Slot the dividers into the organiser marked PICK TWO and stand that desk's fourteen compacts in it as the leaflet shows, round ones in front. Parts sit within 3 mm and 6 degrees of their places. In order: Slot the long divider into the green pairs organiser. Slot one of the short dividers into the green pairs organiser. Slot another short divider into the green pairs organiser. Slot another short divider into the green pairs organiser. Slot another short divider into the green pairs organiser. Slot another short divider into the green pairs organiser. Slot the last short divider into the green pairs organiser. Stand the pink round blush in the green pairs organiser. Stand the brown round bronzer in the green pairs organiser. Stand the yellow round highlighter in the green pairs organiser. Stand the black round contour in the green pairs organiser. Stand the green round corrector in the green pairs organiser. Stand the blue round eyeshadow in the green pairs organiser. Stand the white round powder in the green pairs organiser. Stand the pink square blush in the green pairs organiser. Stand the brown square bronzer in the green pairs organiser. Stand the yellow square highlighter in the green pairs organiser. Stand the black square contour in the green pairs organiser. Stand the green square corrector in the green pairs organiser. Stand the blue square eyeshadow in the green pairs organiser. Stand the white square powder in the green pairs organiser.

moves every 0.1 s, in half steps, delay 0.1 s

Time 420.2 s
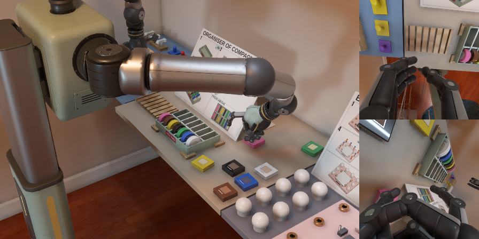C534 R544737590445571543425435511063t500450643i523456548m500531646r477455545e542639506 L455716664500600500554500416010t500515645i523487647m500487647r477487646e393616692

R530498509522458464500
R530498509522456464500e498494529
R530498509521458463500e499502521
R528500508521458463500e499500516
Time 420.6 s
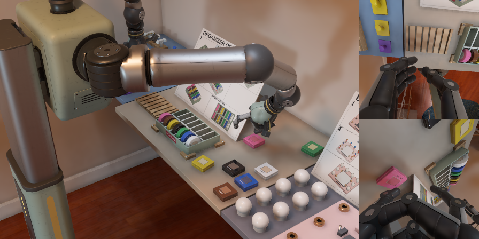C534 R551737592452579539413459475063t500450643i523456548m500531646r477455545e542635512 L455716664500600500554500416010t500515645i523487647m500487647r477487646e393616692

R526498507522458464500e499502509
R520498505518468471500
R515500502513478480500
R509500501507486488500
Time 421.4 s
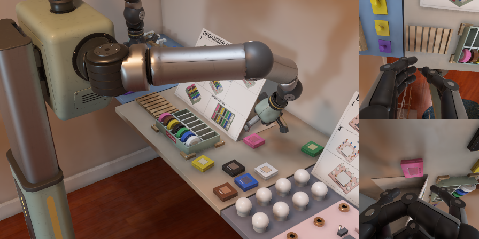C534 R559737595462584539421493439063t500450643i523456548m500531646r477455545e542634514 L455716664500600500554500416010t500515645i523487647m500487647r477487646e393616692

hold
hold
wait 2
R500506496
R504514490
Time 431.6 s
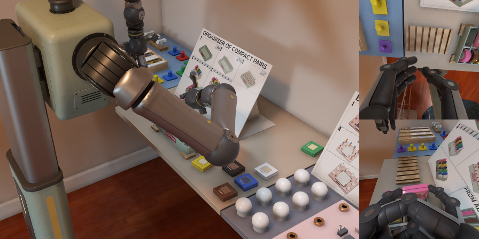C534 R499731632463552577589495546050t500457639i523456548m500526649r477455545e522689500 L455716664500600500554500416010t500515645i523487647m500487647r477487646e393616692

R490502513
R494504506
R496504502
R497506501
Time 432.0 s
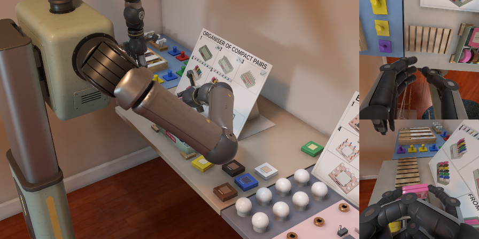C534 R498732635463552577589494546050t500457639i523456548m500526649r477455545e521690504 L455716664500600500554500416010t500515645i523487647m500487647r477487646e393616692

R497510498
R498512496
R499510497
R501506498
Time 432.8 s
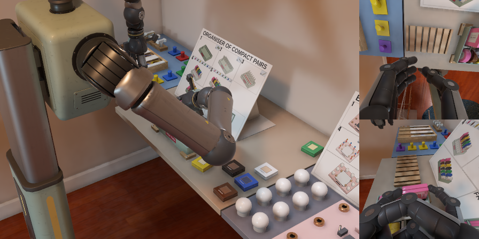C534 R497736635463552577589494546050t500457639i523456548m500526649r477455545e520692504 L455716664500600500554500416010t500515645i523487647m500487647r477487646e393616692

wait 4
R500498496
hold
hold
hold
R499502497499500502500
R499508497e504496505
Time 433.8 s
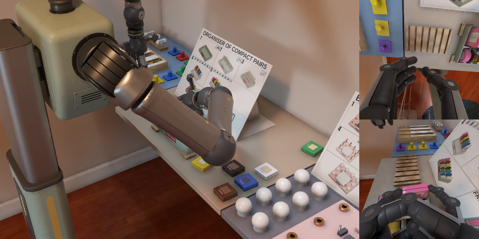C534 R498735635463552577589494546050t500457639i523456548m500526649r477455545e520692504 L455716664500600500554500416010t500515645i523487647m500487647r477487646e393616692

R499514497498500503500
R499516497498500503500
R498516496497500505500
R498512496497500505500
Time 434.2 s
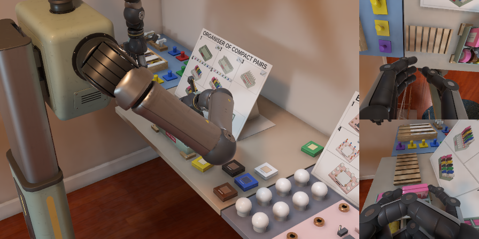C534 R498738635462552576589497546050t500457639i523456548m500526649r477455545e520692505 L455716664500600500554500416010t500515645i523487647m500487647r477487646e393616692

R499508497
R499504497499500502500
R498502499
hold
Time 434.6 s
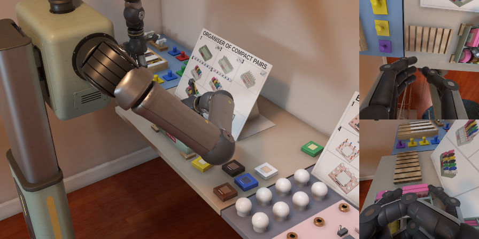C534 R497741634461553575589500546050t500457639i523456548m500526649r477455545e520692505 L455716664500600500554500416010t500515645i523487647m500487647r477487646e393616692

hold
R499498497
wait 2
Rt500492504m500506500
Rt500490504m500509500
Rt500489504m500511500
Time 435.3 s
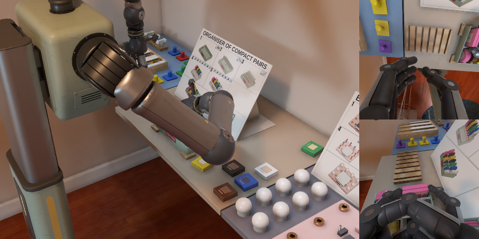C534 R497741634461553575589500546052t500456640i523456548m500526649r477455545e520692506 L455716664500600500554500416010t500515645i523487647m500487647r477487646e393616692

Rt500495502i500500499m500505499
Rt500501500i500500499m500499499
Rt500504499i500501500
Rt500503499i500501500m500497499
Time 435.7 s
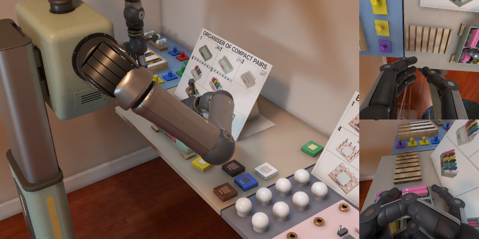C534 R497741634461553575589500546067t500448643i523456548m500533648r477455545e520692506 L455716664500600500554500416010t500515645i523487647m500487647r477487646e393616692

Rt500503499i500501500
Rt500503499i500500499m500499499
Ri500500499
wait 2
R499480497498498496500
R500462496497494493500
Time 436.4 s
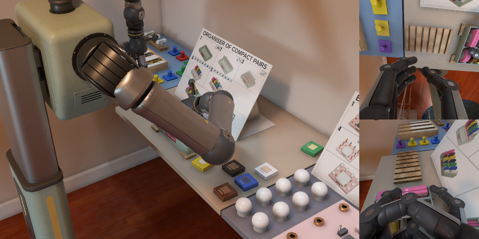C534 R497741634461553575589500546060t500453642i523456548m500531647r477455545e520692506 L455716664500600500554500416010t500515645i523487647m500487647r477487646e393616692

R507454493497492489500
R514458485498490485500
R526468476496486481500
R537478467494480475500
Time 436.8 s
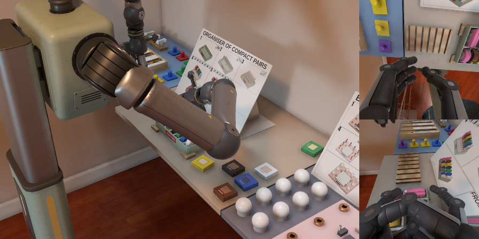C534 R499733633461557572586494551060t500453642i523456548m500531647r477455545e524687506 L455716664500600500554500416010t500515645i523487647m500487647r477487646e393616692

R555486449492474467500
R573490435490470459500e541432488
R583492427489466453500
R583492424487464452500
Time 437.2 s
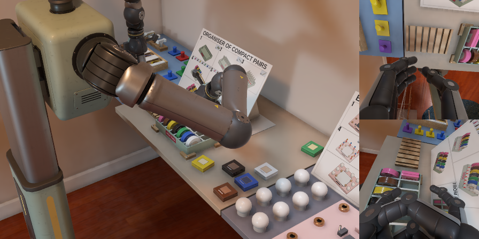C534 R511730623465570562572478566060t500453642i523456548m500531647r477455545e531676504 L455716664500600500554500416010t500515645i523487647m500487647r477487646e393616692

R582494426486464454500
R580494428488466455500
R582494426489466453500
R580494428487466452500
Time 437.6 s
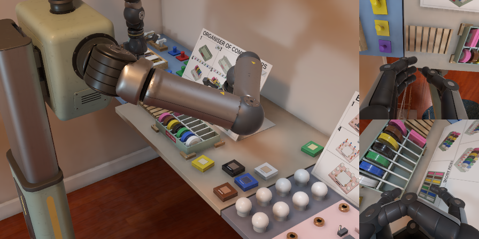C534 R530729607477585548541464584060t500453642i523456548m500531647r477455545e537663499 L455716664500600500554500416010t500515645i523487647m500487647r477487646e393616692

R580494428487466452500e508456472
R579494427489466453500
R579494427489468453500
R576496427488468455500
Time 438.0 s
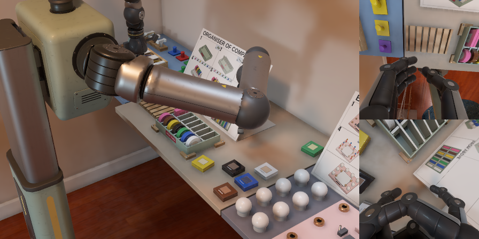C534 R548728591498593538504462592060t500453642i523456548m500531647r477455545e538654492 L455716664500600500554500416010t500515645i523487647m500487647r477487646e393616692

R559498443490474463500
R543496461494482475500
R524498477496490483500
R512498489498494492500
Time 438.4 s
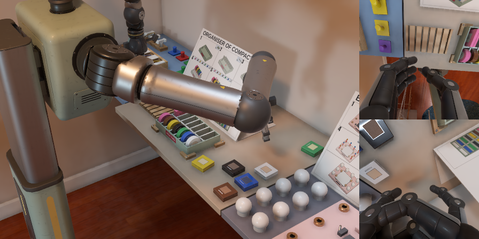C534 R562728579516593533476471593060t500453642i523456548m500531647r477455545e537651483 L455716663500600500554500416010t500515645i523487647m500487647r477487646e393616692

hold
R499498497
hold
R498498499
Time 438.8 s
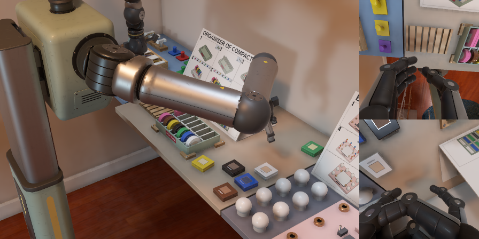C534 R564728577519592533473472592060t500453642i523456548m500531647r477455545e537651482 L455716664500600500554500416010t500515645i523487647m500487647r477487646e393616692

hold
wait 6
B496500500
B483500500
R495498497501500498500 B467500500
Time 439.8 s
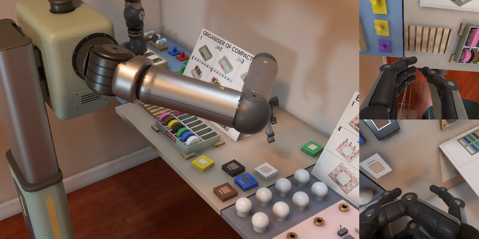C534 R564728577518593533473472592060t500453642i523456548m500531647r477455545e536651481 L455716663500600500554500416010t500515645i523487647m500487647r477487646e393616692

R490492494 B456500500
B455500500
B462500500
B477500500
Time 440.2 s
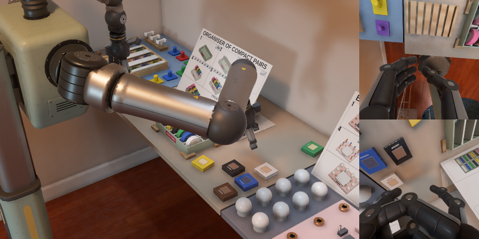C534 R547727566520592534473472592060t500453642i523456548m500531647r477455545e522651472 L438715652501600501554500416010t500515645i523487647m500487647r477487646e378616683

hold
hold
hold
hold
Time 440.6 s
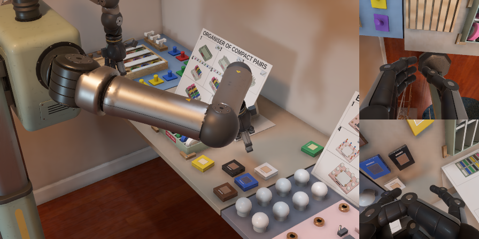C534 R546729566519592533473472592060t500453642i523456548m500531647r477455545e517651470 L437716652500600500554500416010t500515645i523487647m500487647r477487646e375616680

hold
hold
hold
hold
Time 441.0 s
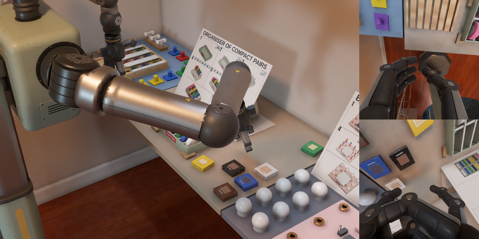C534 R544728565520592534473472592060t500453642i523456548m500531647r477455545e517651469 L436716651501600500554500416010t500515645i523487647m500487647r477487646e374616680

hold
hold
R487502480499496494500
R474508458497492489500
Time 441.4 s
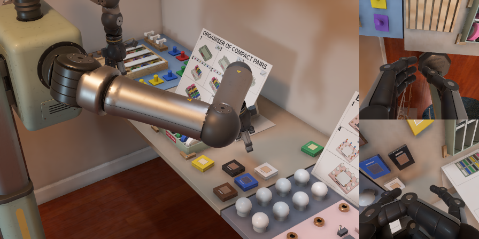C534 R545728565519592533472472592060t500453642i523456548m500531647r477455545e517651470 L436716652500600500554500416010t500515645i523487647m500487647r477487646e374616680

R457518429496486481500
R444524404494480472500
R437528393493478470500
R439528398495478471500
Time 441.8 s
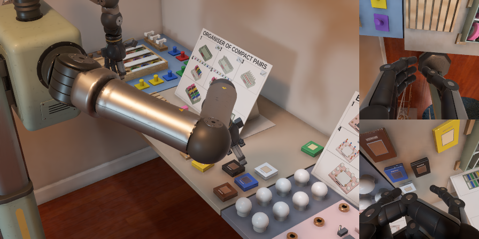C534 R536733548531589533458482589060t500453642i523456548m500531647r477455545e511651455 L436716651500600500554500416010t500515645i523487647m500487647r477487646e374616680

R453522421496482476500
R468514445498488485500
R480508468498494492500
R489504484498496496500
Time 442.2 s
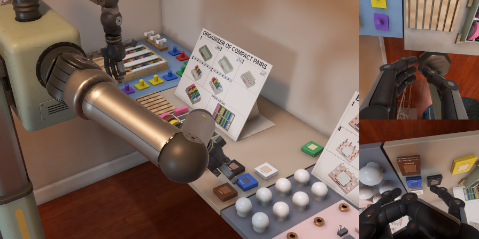C534 R527737533540585534446492584060t500453642i523456548m500531647r477455545e499647437 L436716651500600500554500416010t500515645i523487647m500487647r477487646e374616680

R495502492499498497500
hold
hold
hold
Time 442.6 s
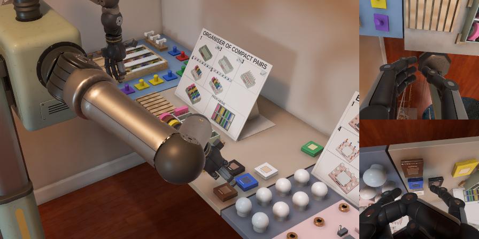C534 R526737531541584534445493583060t500453642i523456548m500531647r477455545e497647434 L436716651500600500554500416010t500515645i523487647m500487647r477487646e375616680

hold
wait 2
R495506497
R490514494
R486526489500502500500
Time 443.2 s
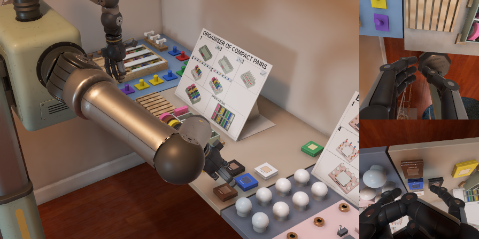C534 R526738531541585534445493583060t500453642i523456548m500531647r477455545e497647434 L436716651500600500554500416010t500515645i523487647m500487647r477487646e374616680

R482538487
R483544489
R486542492
R492536495
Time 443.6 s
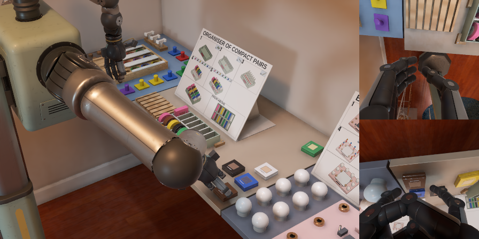C534 R523747529541585534445493584060t500453642i523456548m500531647r477455545e496649434 L436716651500600500554500416010t500515645i523487647m500487647r477487646e374616680

R497528498
R497518501
R498512499
R498506499
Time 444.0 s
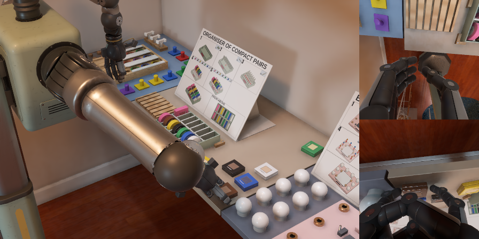C534 R522752528541585534445493584060t500453642i523456548m500531647r477455545e496652435 L436716651500600500554500416010t500515645i523487647m500487647r477487646e374616680

hold
Rt500502498
Rt500500498
R498500499t500499498
Rt500500499
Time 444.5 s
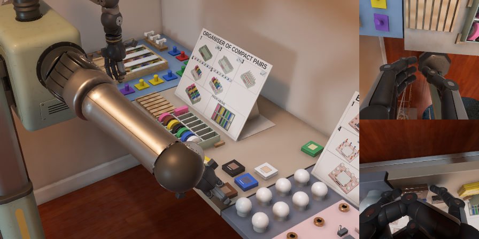C534 R522753528541585534445493584059t500454640i523456548m500531647r477455545e496652435 L436716651500600500554500416010t500515645i523487647m500487647r477487646e375616680

Rt500504500m500490500
Rt500504501
Rm500490500
Rt500504501m500490500
R498500499500502500500t500508499m500490499
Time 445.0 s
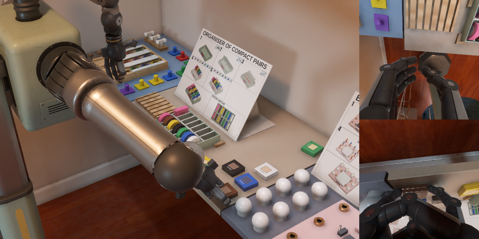C534 R522753528541585534445493584052t500455641i523456548m500525648r477455545e496652435 L436716651500600500554500416010t500515645i523487647m500487647r477487646e374616680

Rm500489499
hold
hold
hold
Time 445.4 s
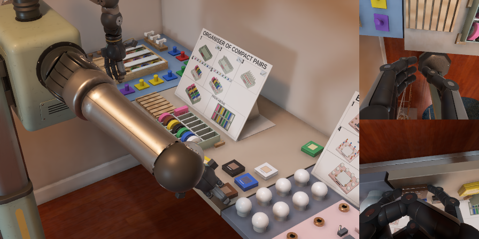C534 R522753528542585534446493584051t500456640i523456548m500525649r477455545e496652435 L436716651500600500554500416010t500515645i523487647m500487647r477487646e374616680

hold
R499480502501502506500
R500460504503508511500
R503448514506516520500
R506446525507522530500e527484524
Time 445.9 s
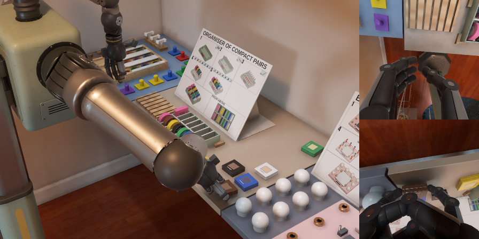C534 R522748529538586533450489586051t500457640i523456548m500525649r477455545e496650435 L436716651500600500554500416010t500515645i523487647m500487647r477487646e375616680

R509456539508528540500
R513466551509532546500
R513476555512534550500
R513476558512536550500
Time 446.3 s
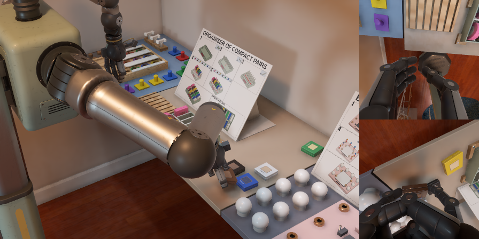C534 R524739538518592534476470593051t500457640i523456548m500525649r477455545e503649441 L436716651500600500554500416010t500515645i523487647m500487647r477487646e375616680

R512478557513534548500
R512478557513534548500
R512480557513534548500
R513480558513534548500
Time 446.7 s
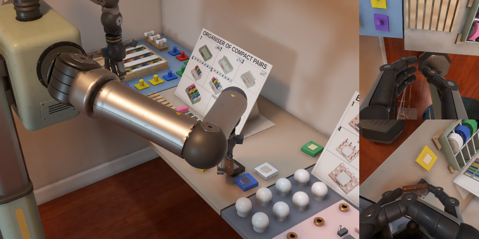C534 R526735551493591541514461591051t500457640i523456548m500525649r477455545e509651452 L436716651500600500554500416010t500515645i523487647m500487647r477487646e374616680

R513480558513534548500
R511482554513534548500
R509482553513534548500
R509484553513536548500
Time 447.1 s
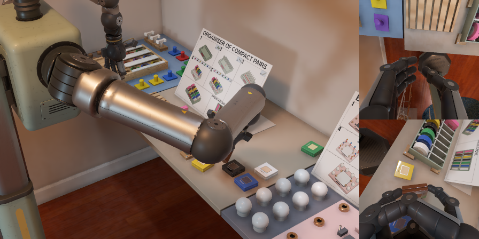C534 R529731564473581553551465579051t500457640i523456548m500525649r477455545e513655461 L436716651500600500554500416010t500515645i523487647m500487647r477487646e374616680

R510486551513534548500e504522531
R510490549513534548500
R508496540513532543500
R503502530511528535500
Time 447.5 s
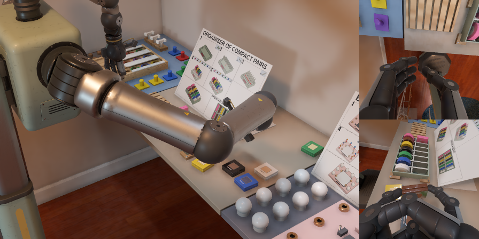C534 R531729575462564567578483560051t500457640i523456548m500525649r477455545e514660467 L436716651500600500554500416010t500515645i523487647m500487647r477487646e374616680

R501502517507518526500
R499502506505510515500
R499504502503506507500
hold
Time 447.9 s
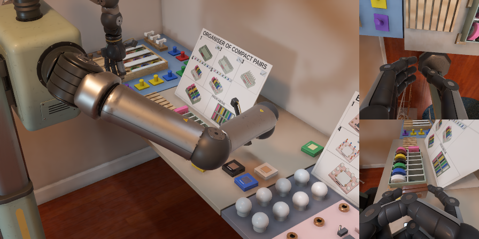C534 R532729579461554575587495549051t500457640i523456548m500525649r477455545e512666469 L436716651500600500554500416010t500515645i523487647m500487647r477487646e374616680

R498500499502502501500
hold
R497500498
R498500499500500500500
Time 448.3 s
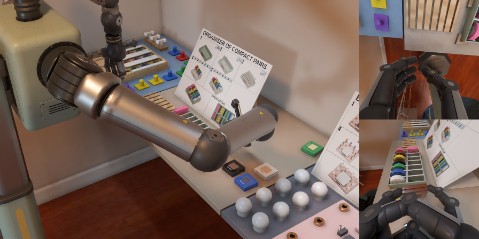C534 R532730579462553576588495548051t500457640i523456548m500525649r477455545e512667468 L436716651500600500554500416010t500515645i523487647m500487647r477487646e374616680

hold
R498498499
hold
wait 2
R488498516
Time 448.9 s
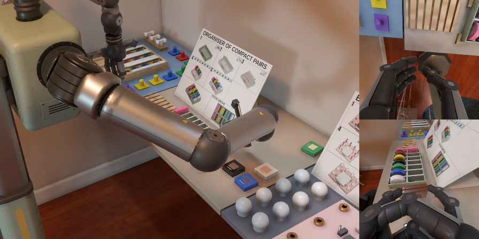C534 R532730579462553576588495548051t500457640i523456548m500525649r477455545e512667468 L436716651500600500554500416010t500515645i523487647m500487647r477487646e374616680

R476498535500502500500
R463500555
R456500567503502499500
R451500575
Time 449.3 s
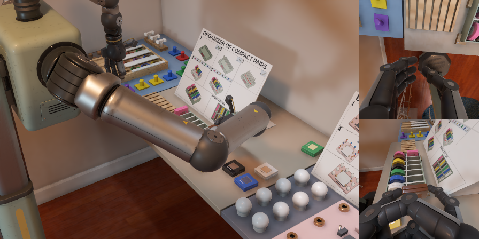C534 R526730588462553576588495547051t500457640i523456548m500525649r477455545e512669471 L436716651500600500554500416010t500515645i523487647m500487647r477487646e374616680

R451500575501502498500
R451500575501502498500e500520545
R450500573e499518547
R452500574501502498500e496520552
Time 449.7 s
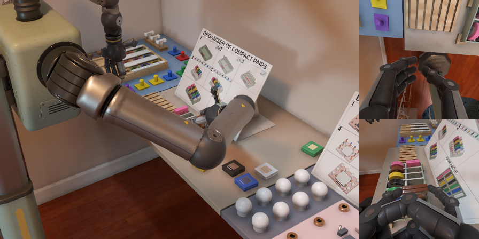C534 R516731604463552577589495546051t500457640i523456548m500525649r477455545e511675480 L436716651500600500554500416010t500515645i523487647m500487647r477487646e374616680

R454500570e494520551
R463500555503502499500e495516542
R475498536
R485498521
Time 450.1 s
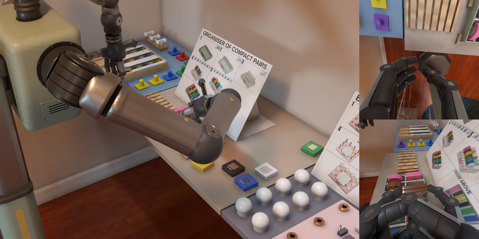C534 R507731618464551578589494545051t500457640i523456548m500525649r477455545e511679490 L436716652500600500554500416010t500515645i523487647m500487647r477487646e374616680

R492500509
R496498502500502500500
hold
hold
